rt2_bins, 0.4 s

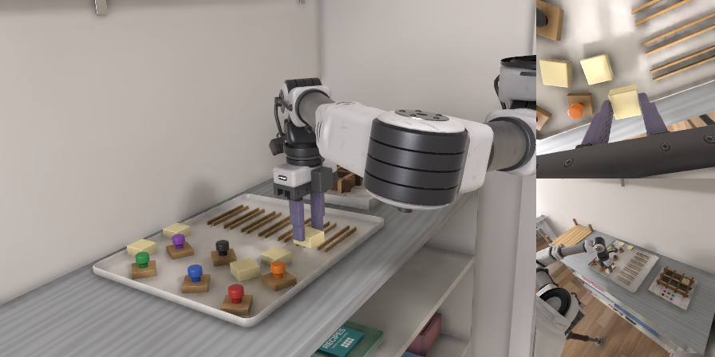R 585 92 68, 0 0 -100, -24 -97 0, 38. Base. Camera 168 886 435, 50 -81 -29, -86 -51 -6

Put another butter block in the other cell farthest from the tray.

0 144 55 139 128 128 134 174 128 128 128
